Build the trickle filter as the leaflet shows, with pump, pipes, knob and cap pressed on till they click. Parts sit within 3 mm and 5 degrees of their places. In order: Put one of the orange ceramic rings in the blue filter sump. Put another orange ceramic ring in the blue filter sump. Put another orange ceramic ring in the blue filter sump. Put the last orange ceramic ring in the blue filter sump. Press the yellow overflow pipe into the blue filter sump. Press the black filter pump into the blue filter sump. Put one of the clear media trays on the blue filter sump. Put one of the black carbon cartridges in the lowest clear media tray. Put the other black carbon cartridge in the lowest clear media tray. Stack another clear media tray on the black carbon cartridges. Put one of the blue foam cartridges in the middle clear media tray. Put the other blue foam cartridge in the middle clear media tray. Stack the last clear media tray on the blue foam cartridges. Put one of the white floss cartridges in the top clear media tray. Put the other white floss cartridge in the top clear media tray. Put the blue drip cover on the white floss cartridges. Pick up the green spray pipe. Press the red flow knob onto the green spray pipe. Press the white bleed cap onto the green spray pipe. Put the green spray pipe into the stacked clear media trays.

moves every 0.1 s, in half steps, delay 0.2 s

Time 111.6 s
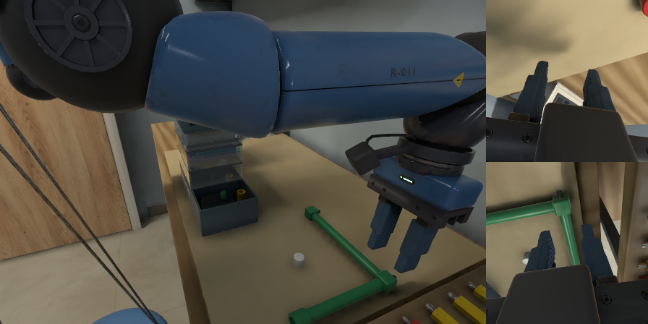C524 R548564312489599495536499407032e478496292 L474565449517591539408500540042e396509381

B457500501
B460500501
B472500501
hold
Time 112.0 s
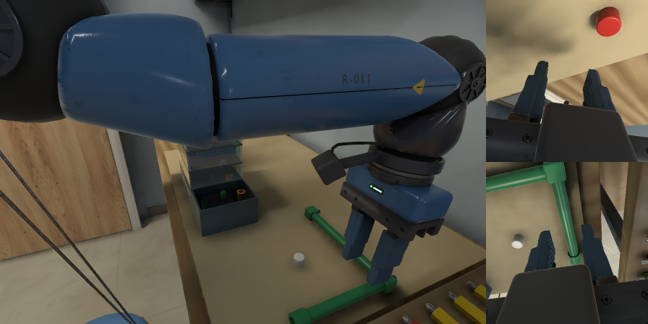C524 R532564307489599495536499407032e461496286 L458565443517590539408500540042e380509375

hold
hold
R505504503
hold
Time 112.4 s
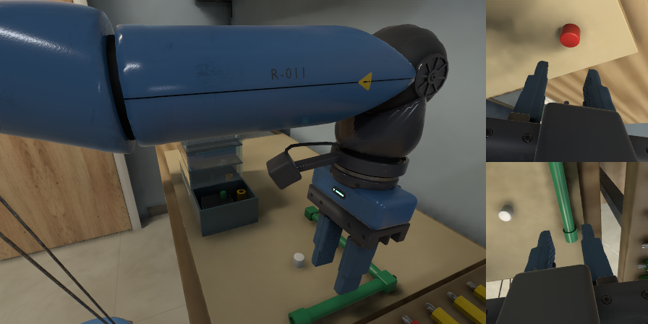C524 R529565306489599495536499407032e459496285 L455566442517591539408500540042e377509374

hold
hold
hold
hold
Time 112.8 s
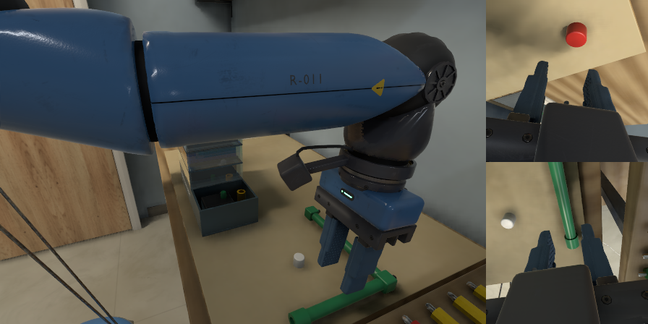C524 R528563305489599495536499407032e459496285 L453565441517590539408500540042e377509374

hold
R497518499 B500500500
R490534495
R492538494
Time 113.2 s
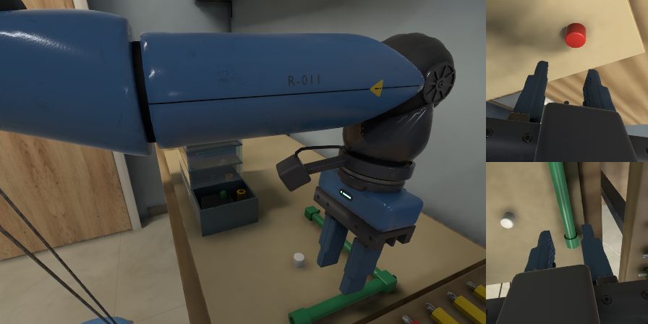C524 R529565306489599495536499407032e459496285 L454565442517591539408500540042e377509374

R497534499503500501500
R503520501
R502506499500500500500
hold
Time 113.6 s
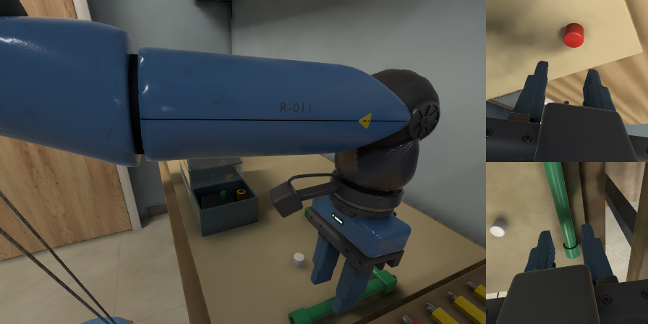C524 R527573305488599496536500407032e460495285 L453565441517590539408500540042e377509374

hold
R498498501
hold
R500510500
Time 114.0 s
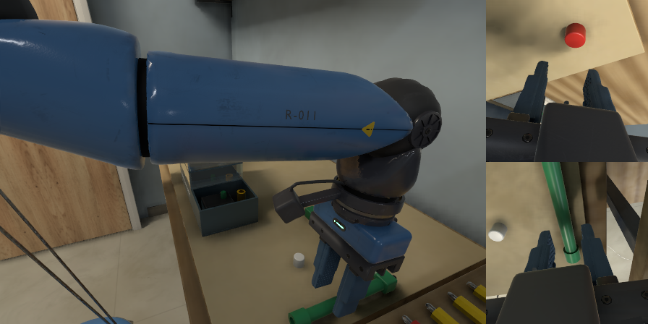C524 R527573305488599496536500407032e460495285 L453565441517590539408500540042e377509374

R500526500
R498532501
R498526501
R500516500499500498468
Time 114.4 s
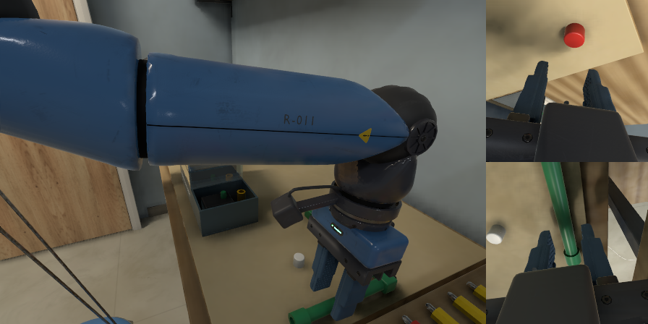C524 R527577305488599496536500407032e461494286 L454565442517590539408500540042e377509374

R500506500
hold
hold
hold
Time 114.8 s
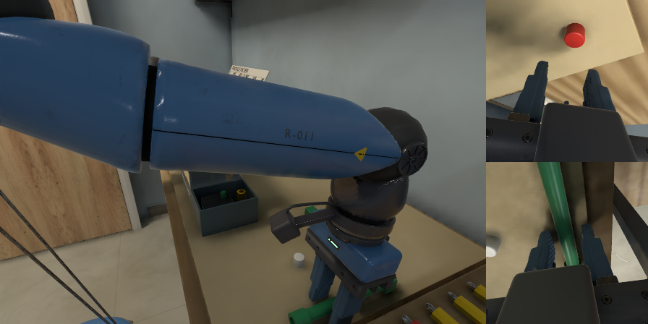C524 R527580305489599495536500407030e462494286 L453565441517590539408500540042e377509374

hold
R500490500
R500474500
R496458508503500495500
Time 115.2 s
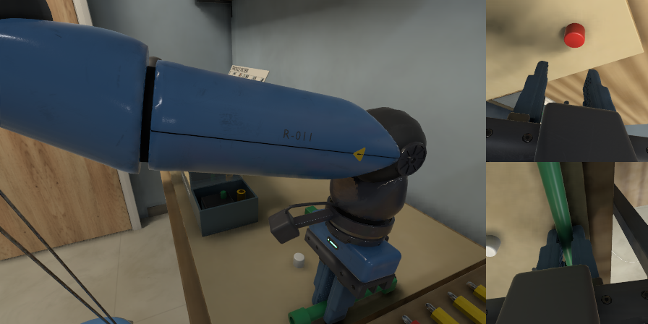C524 R527580305489599495536500407015e461494286 L454565442517590539408500540042e377509374

R486446521508500485500
R477442533511500476500
R470442545513498467500
R465444555516498459500
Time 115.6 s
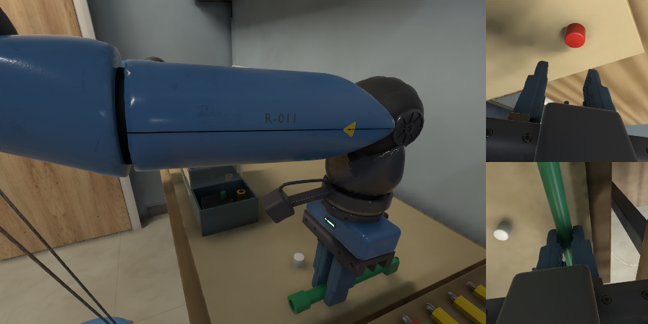C524 R526570308497600499536500407015e449501284 L454565442517591539408500540042e377509374

R462448560519500454500
R462452560519500454500
R464454560519500454500
R462456560519500454500
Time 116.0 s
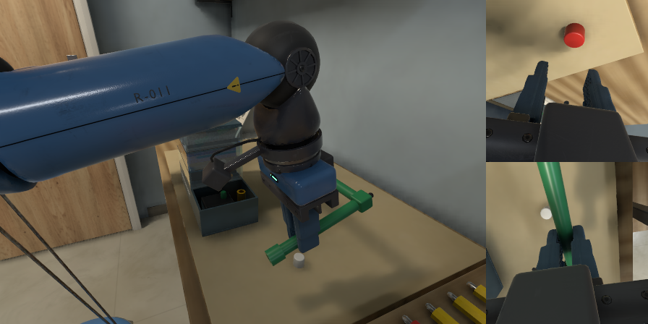C524 R517556322533594512536499407015e427508278 L453565442517590539408500540042e377509374

R462460558519500454500
R462462558519498454500
R462464558519498454500
R459466557519500454500
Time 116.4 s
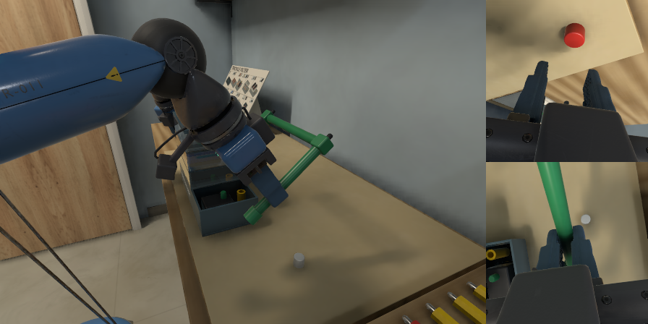C524 R509547335562574523536499407015e411509270 L453565442517590539408500540042e377509374

R459472557519500454500
R459478557519498454500
R459484555518498457500
R460494552516498459500
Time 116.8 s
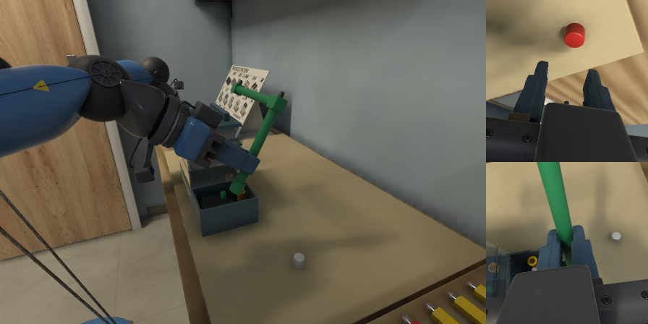C524 R501541346582548531535499406015e407509262 L453565441517590539408500540042e377509374

R466518544516498464500
R470544537514500470500
R481546525509500481500
R495536510504498492500
